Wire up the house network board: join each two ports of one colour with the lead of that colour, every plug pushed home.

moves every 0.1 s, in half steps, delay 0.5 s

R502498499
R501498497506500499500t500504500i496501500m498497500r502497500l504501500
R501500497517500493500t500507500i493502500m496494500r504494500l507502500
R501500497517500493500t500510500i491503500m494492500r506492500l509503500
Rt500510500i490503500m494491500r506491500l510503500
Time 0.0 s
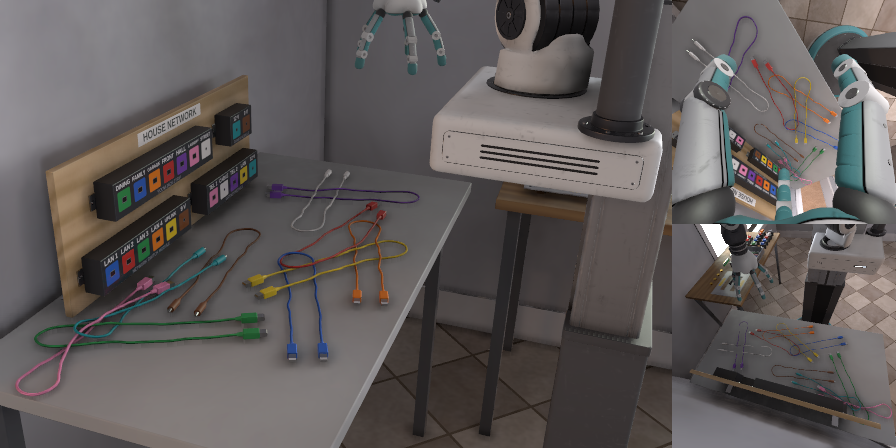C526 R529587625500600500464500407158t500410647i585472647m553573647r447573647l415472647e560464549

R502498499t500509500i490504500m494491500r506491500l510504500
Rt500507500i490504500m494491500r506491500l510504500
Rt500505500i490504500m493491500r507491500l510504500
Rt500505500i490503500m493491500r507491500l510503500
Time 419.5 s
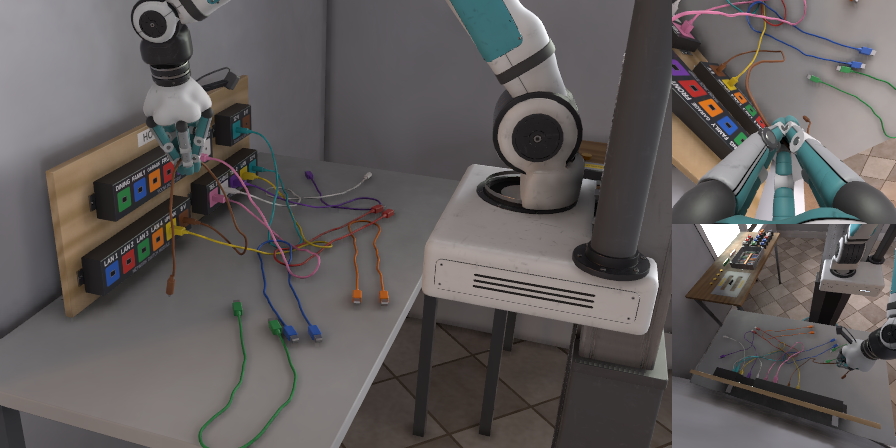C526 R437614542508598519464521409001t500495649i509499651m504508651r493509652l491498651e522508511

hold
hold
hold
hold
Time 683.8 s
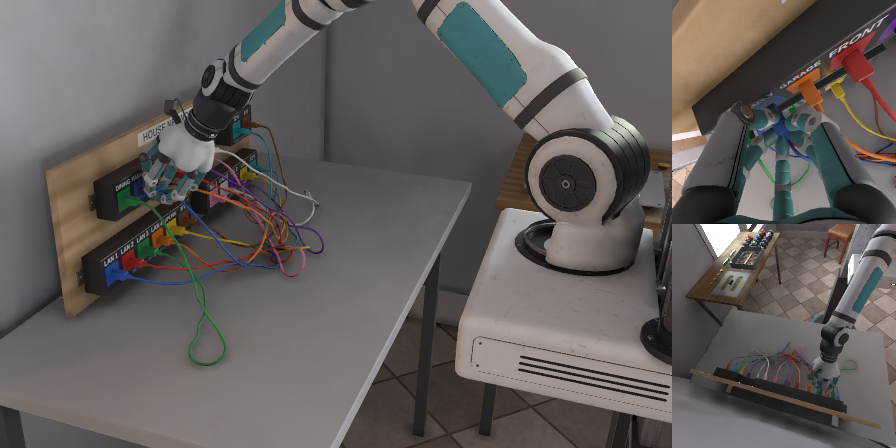C526 R419636562447583515580555475014t500478646i512498645m506509643r492508642l487498645e518527500

R497500502
R503498501t500524485i471507476m485478480r517480482l530506477
R503498498504500507500t500511495i492501493m497495496r505496497l510500493
R503500498506502515500t500501500i508495501m506508503r496509504l494495501
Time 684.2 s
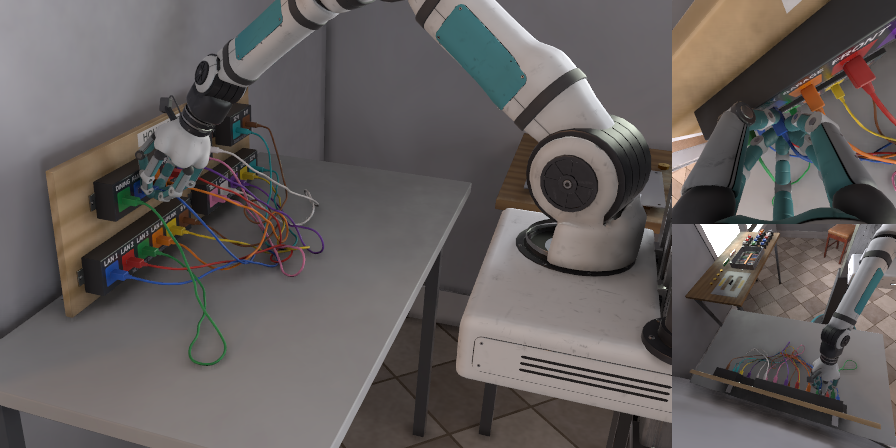C526 R418635563449585514581553474014t500478646i512498645m506509643r491509642l487499645e518529500

R504500495508502518500t500499500i510495501m508510503r495511504l491494501
R505500497508502518500i511494502m508510503r494511504l490494502
R508502498507502517500i507497501l493497501
R508502498506500515500i502499501m501502501r499502501l498499501
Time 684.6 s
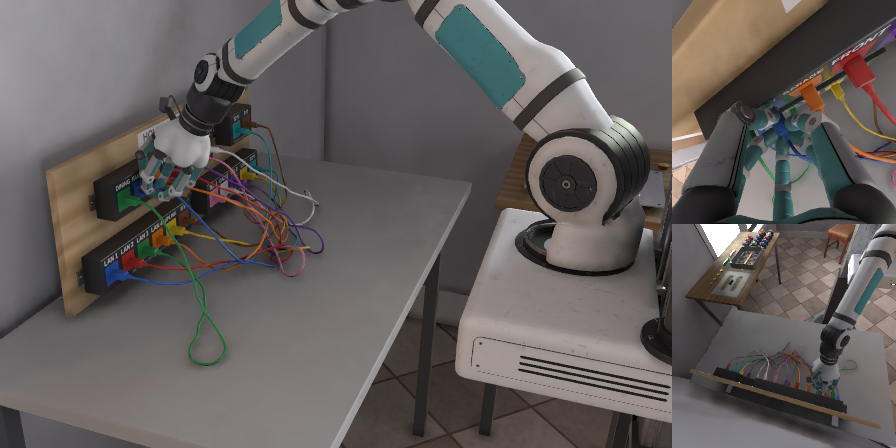C526 R418636562448585514581553474014t500478646i512498645m506509643r491508642l486498645e518528500

R507500496505500513500m499499500r500499500l501500500
R505500497503500514500
R505500497504502516500
R505502497507502517500
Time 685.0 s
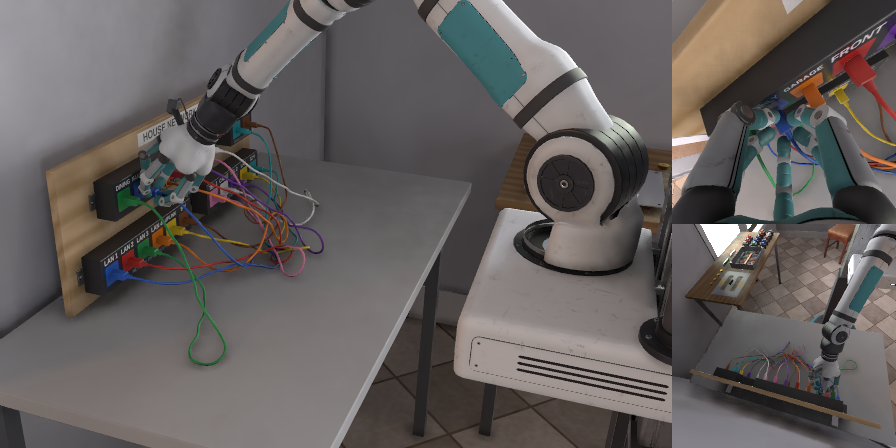C526 R418636562438576519572565476030t500477646i522493646m514519646r487519646l478493646e520525499

R505502497508502518500
R505502497506502519500
R506502499508502523500
R508504498512502530500
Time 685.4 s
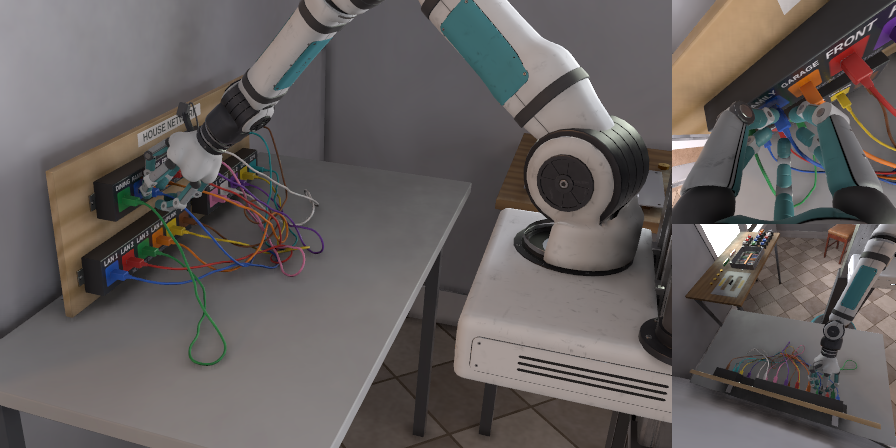C526 R419636562430569522565573478031t500477646i523493647m514519647r486519647l478492647e521525500

R506504499510502526500
R504500500
R502496499502500503500
hold
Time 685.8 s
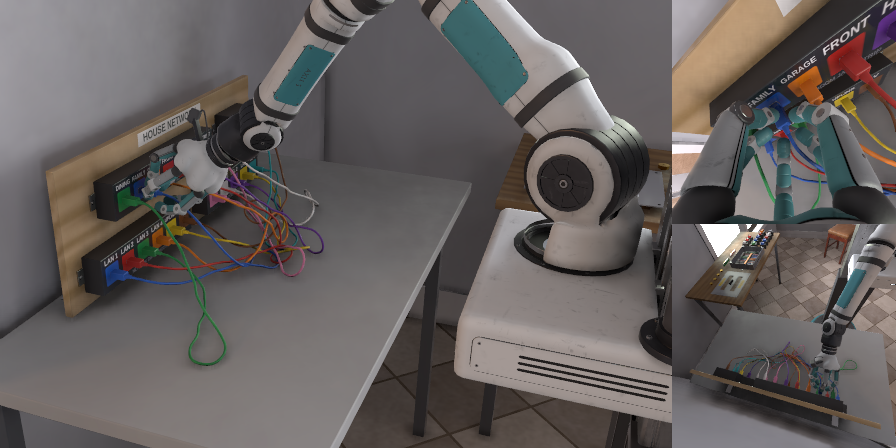C526 R420637561422557526554582481030t500477646i522493647m514519646r486519647l478492647e521526501

hold
R503498498t500503500i496501500m498497500r502497500l503501500
Rt500505500i495502500m497496500r503496500l505502500
Ri494502500r503496500
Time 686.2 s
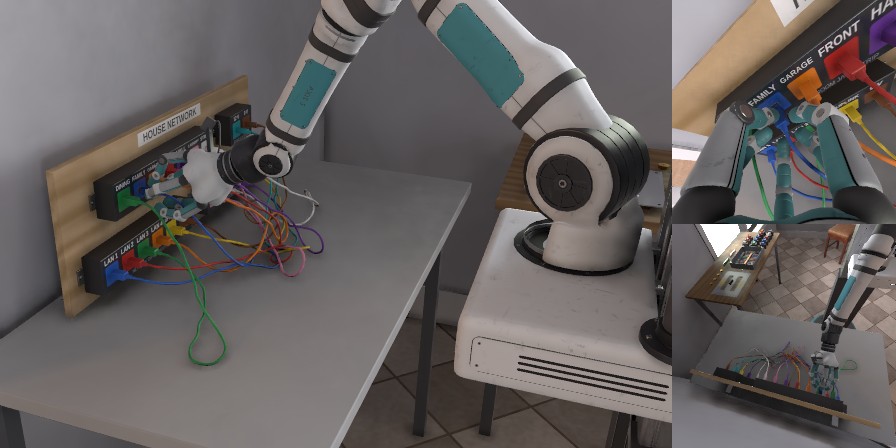C526 R420637561415544530542590485030t500477646i522493647m514519646r486519647l478492647e520528502

R502496499t500505500i494502500m497496500r504496500l505502500
Rt500505500i494502500m497496500r503496500l505502500
R500496500t500505500i494502499m497496500r503496500l505502500
R497496502t500505500i498501499m497496500r503495500l505502500
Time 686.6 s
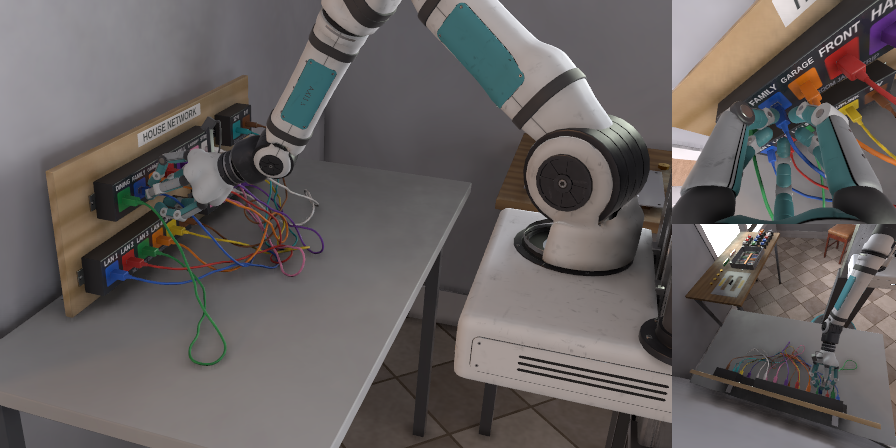C526 R421637561415544530541590486026t500479647i520493647m512517647r487517647l480493647e520528502

R494498501t500501500m497496500r503495500l501500500
R489498504t500499500m497496500r504495499
R485498506r504495499
R479494507t500507497i489502495m494492494r506491494l512503494
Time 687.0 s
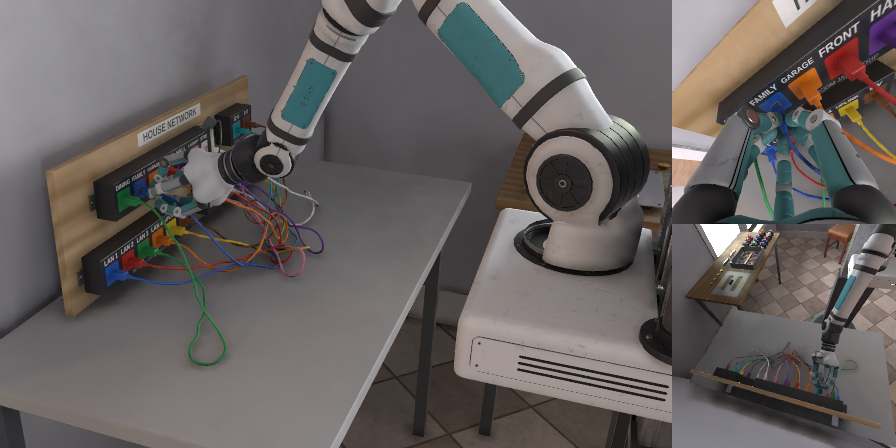C526 R420637561415544530541590486015t500485647i514496648m509513647r491513647l485495647e520528502

R471492509i491502496m496493495r505493495l511503495
R464488513i491502495m495493494r505492494
R459486516t500505498m495492495
R459488516
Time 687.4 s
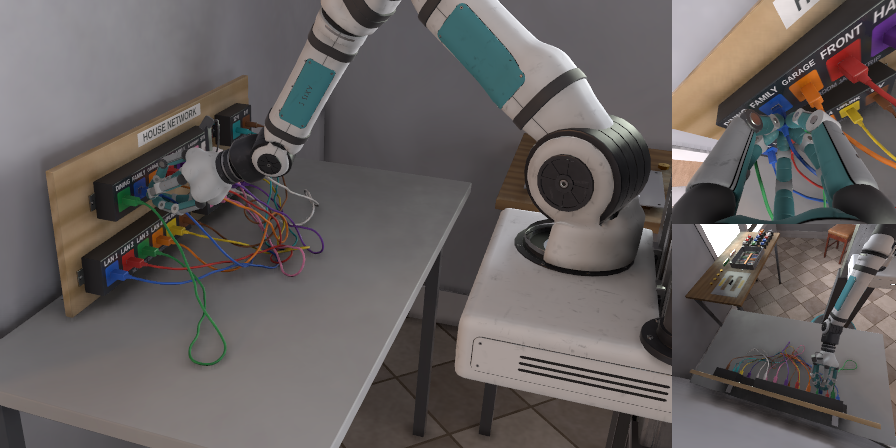C526 R419637561416544530542590485010t500486647i515496647m507510648r493510648l485496647e520528502

hold
hold
hold
hold
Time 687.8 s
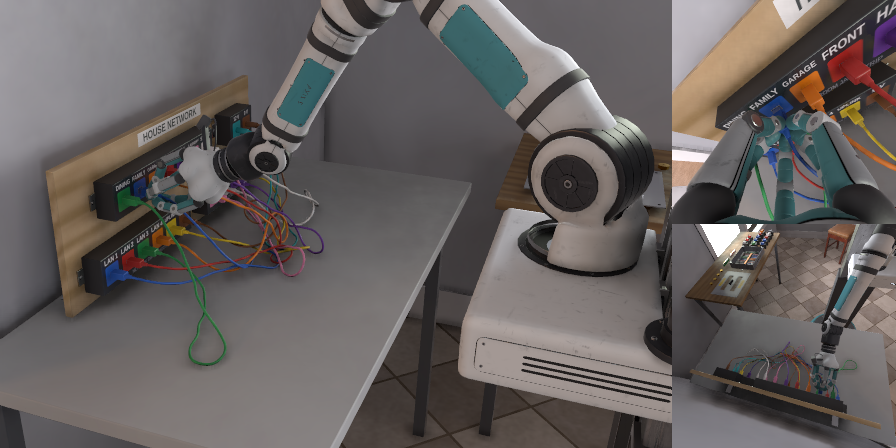C526 R419637562416546529543589485010t500490645i514500646m507513647r494513647l487499647e519529502

hold
R460482515
R460478515
R463480520
R472490520
R469492510
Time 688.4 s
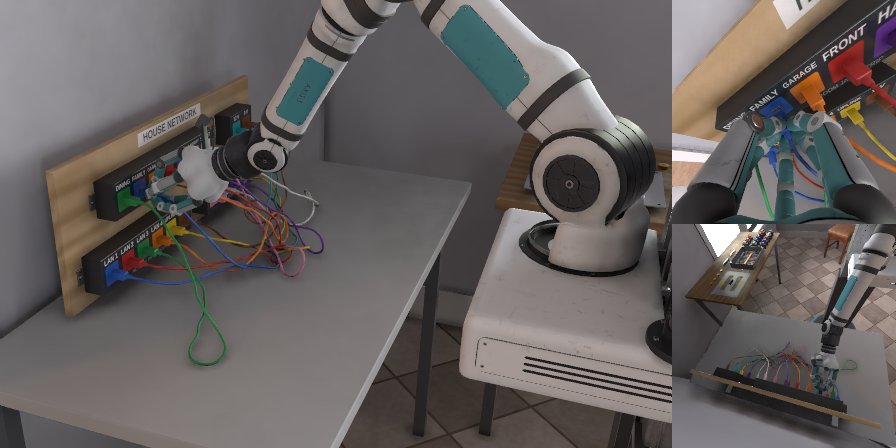C526 R418637562417547529544588484011t500491645i514500646m507514647r494514647l487500647e519529502

R465494499i492499497
R465500503
R470506512
R471500514
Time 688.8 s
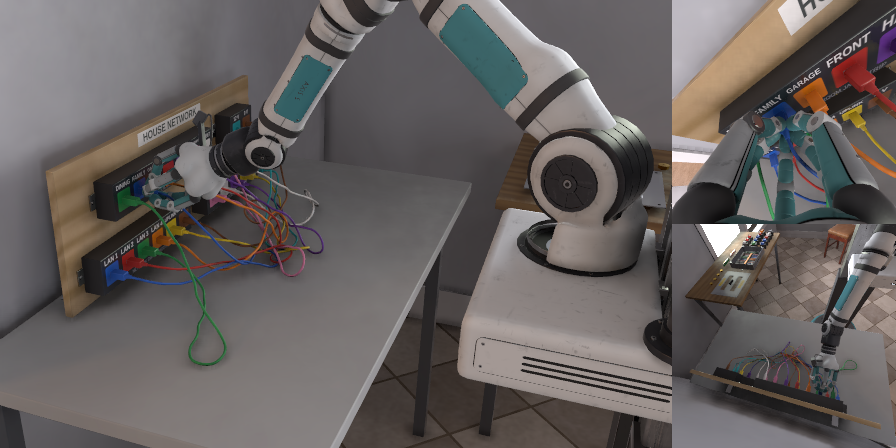C526 R417635562416547529544589485010t500491645i513499645m506514647r494514647l486499647e519529502

R470494512t500504497i490500495m495489494r505488494l511501494
R470492512
hold
hold
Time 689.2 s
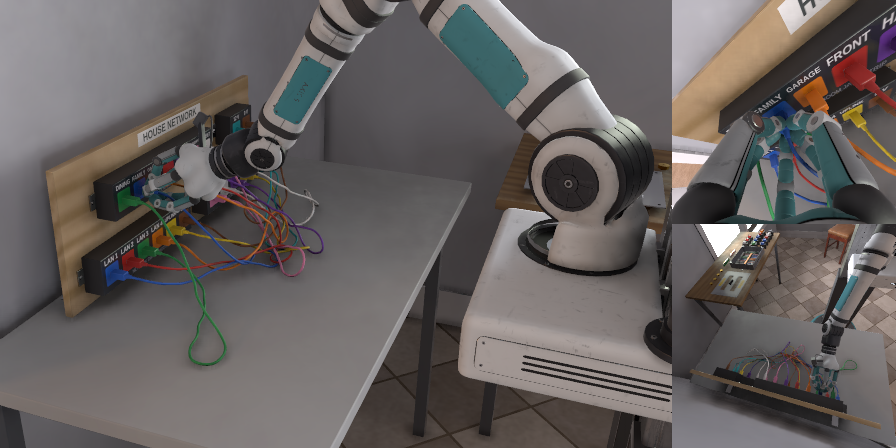C526 R417636562416546530543589485010t500490646i514498646m506513646r494513647l487498647e518529502

hold
hold
R477494508t500502499i495500498m498495498r503494498l506500498
R487496505t500500501i499500500m500499500r500499500l501500500
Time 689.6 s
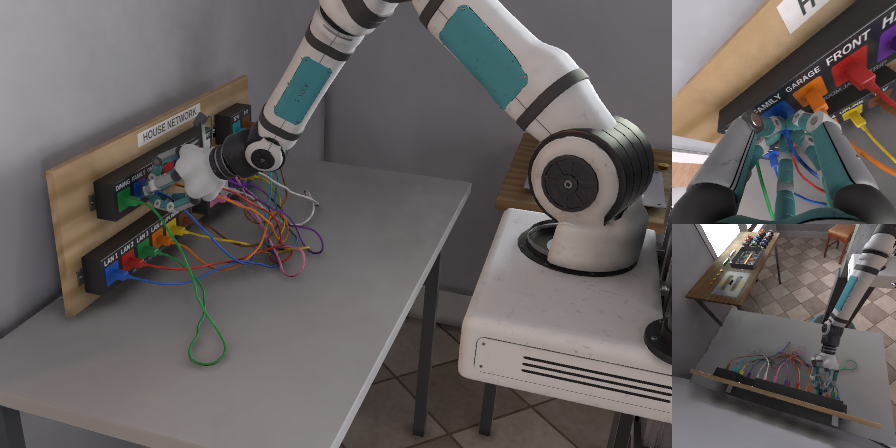C526 R417636562416546530543589485009t500490645i514498646m506512646r494513646l487498647e519529502

R495496503t500499500i501500500m500501500r500501500l499500500
R501498502r499501500
R504498500t500499499i501499499m501500499l499499499
R508496498t500498500m501501500r499501500
R513494495t500495500i505498500m504504500r496504500l495498500
R521488493499500498500t500491501i507496500m506506500r493506499l493496500
R528474489494500485500t500492501i506496501m505504500r494504500
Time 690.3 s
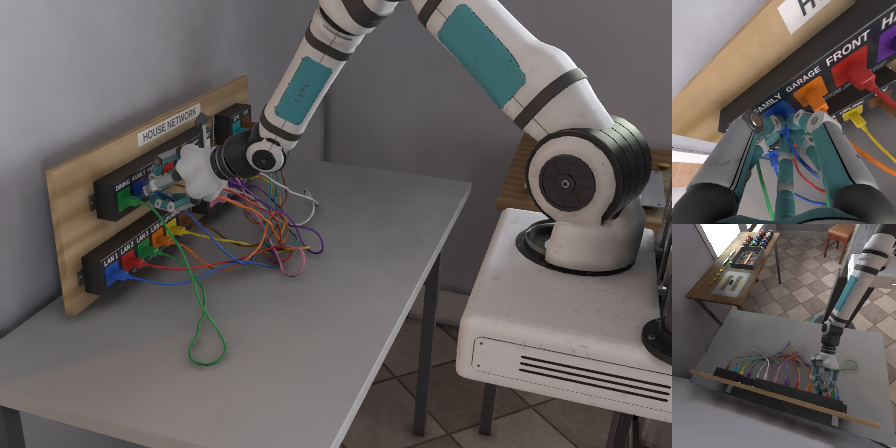C526 R417636562416545530542589485012t500489645i515499646m507514646r494514647l485498647e519528502

R535460485489500472500t500494501
R541454484490500469500t500497501i501498501
R549462484491500475500l500499500
R549468484494500481500
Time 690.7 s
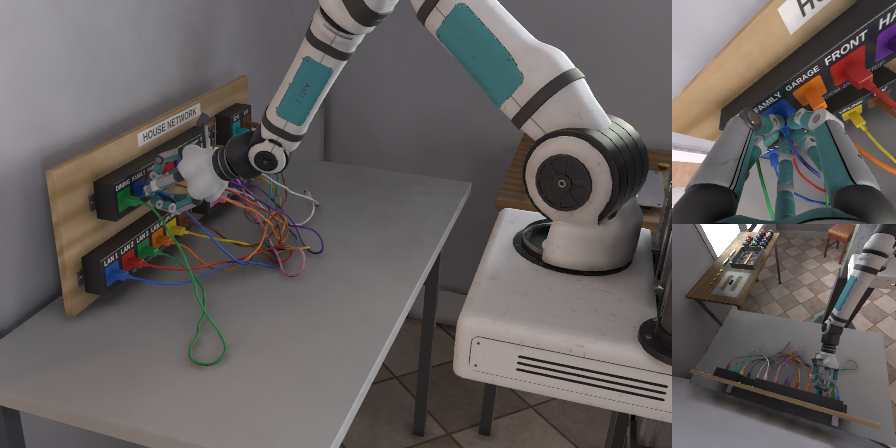C526 R419635561415544530542590485018t500485645i517497646m509516646r492516647l483497647e521526501

R550472483495500482500
R567470476494500485500
R590468468496500489500
R603470463497500490500
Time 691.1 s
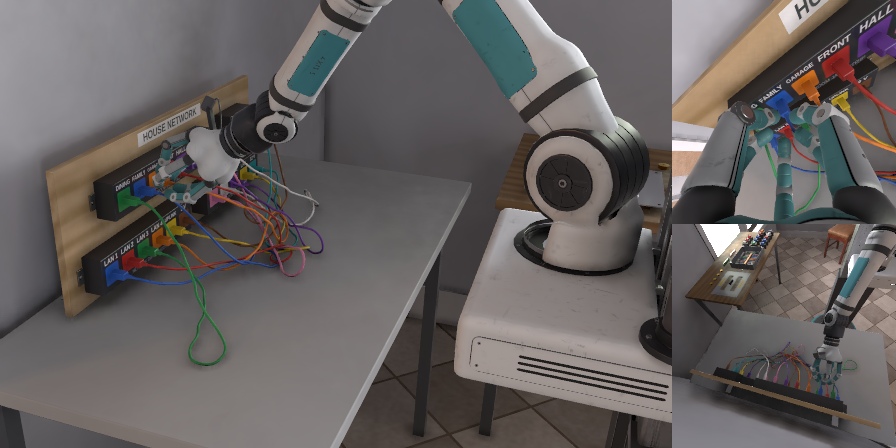C526 R427628558425561526557579480029t500478646i522494647m513519646r487519647l478494647e529515495

R605474462496500493500
R588478469497500495500
R568484474
R547490481
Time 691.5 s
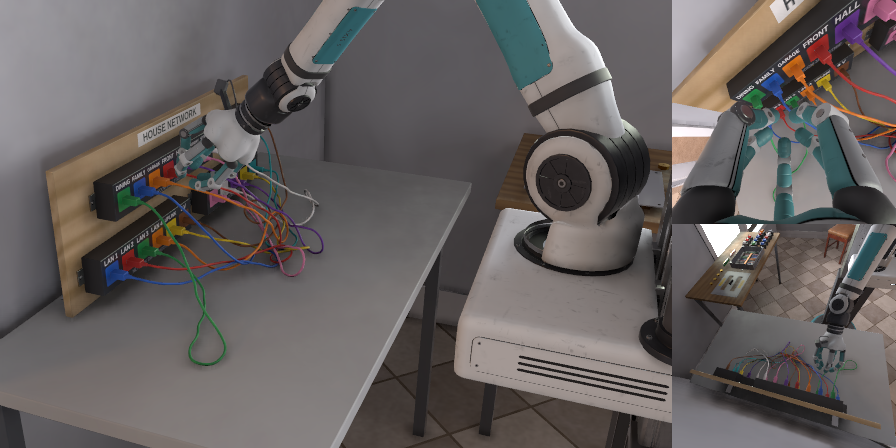C526 R441622554433570524566571477029t500477647i522493647m513519646r487519647l478493647e540506487

R531494490499500498500
R516496496
hold
R502498499
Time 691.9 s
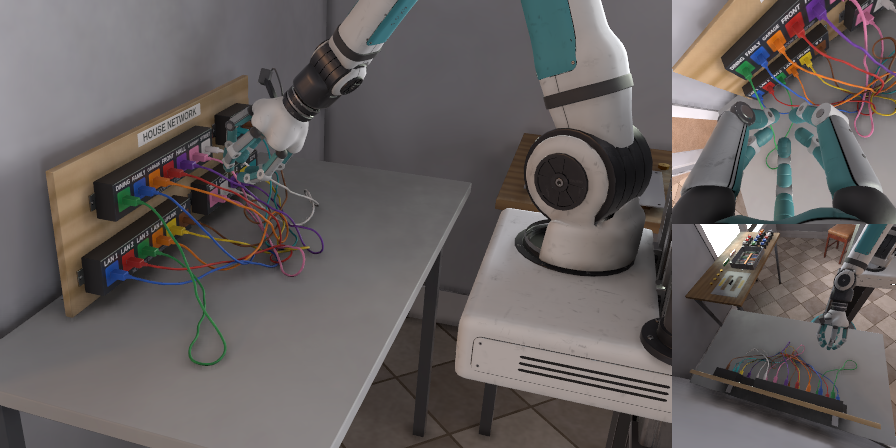C526 R461616547436573523569568476029t500477647i522493647m513519646r487519647l478493647e552499478

hold
hold
hold
hold
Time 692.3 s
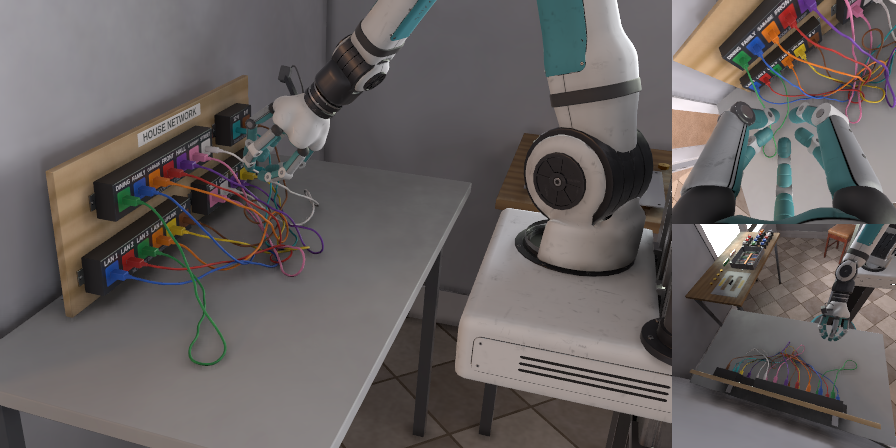C526 R467615545437574523570567475029t500477647i522493647m513519646r487519647l478493647e555498476

hold
hold
hold
hold
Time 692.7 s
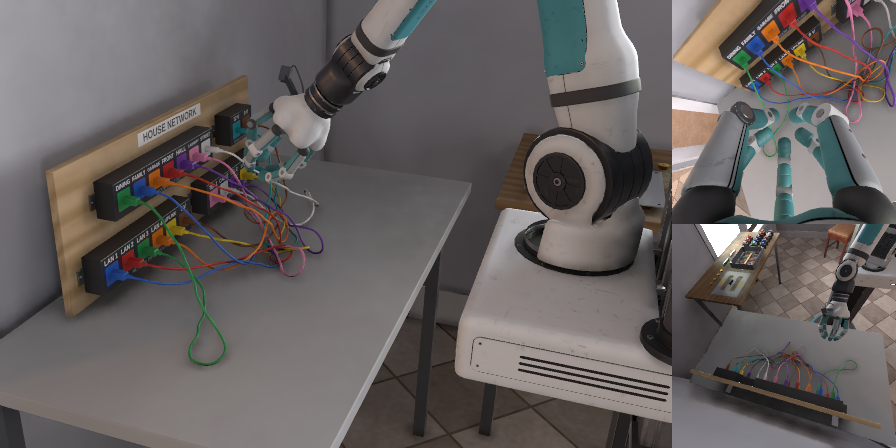C526 R467615545437574523570567475029t500477647i522493647m513519646r487519647l478493647e555498476

hold
hold
hold
hold
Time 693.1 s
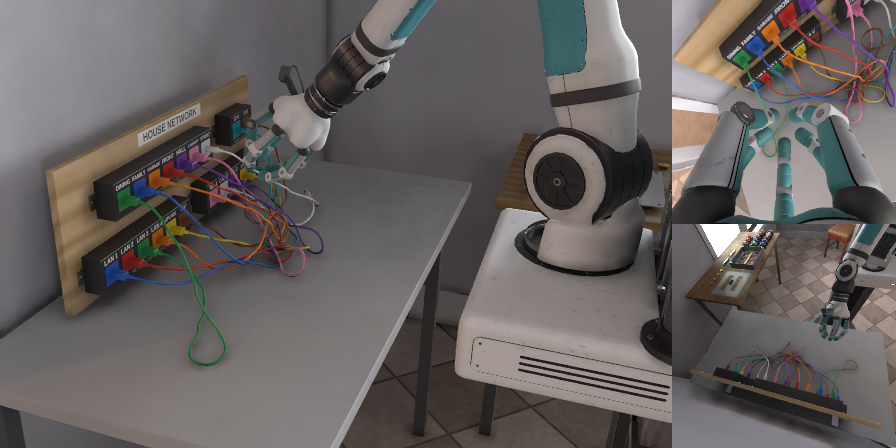C526 R467615545437574523570567475029t500477647i522493647m513519646r487519647l478493647e555498476

done
